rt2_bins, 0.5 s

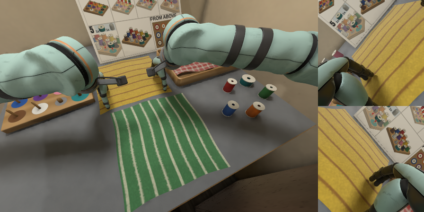R 641 -2 21, 1 -1 -100, 92 40 0, 71, tips 12 -3 105, 18 81 105, 3 81 105. L 568 172 20, 1 1 -100, -94 -35 -1, 70, tips 12 3 105, 17 -78 107, 3 -82 106. Base. Head 0 28. Camera 304 1 315, 60 0 -80, 0 -100 0

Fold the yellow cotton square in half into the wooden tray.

0 129 129 126 128 128 128 29 128 128 128 128 128 128 128 128 128 129 128 127 128 128 128 33 128 128 128 128 128 128 128 128 128 128 128 128 128 128
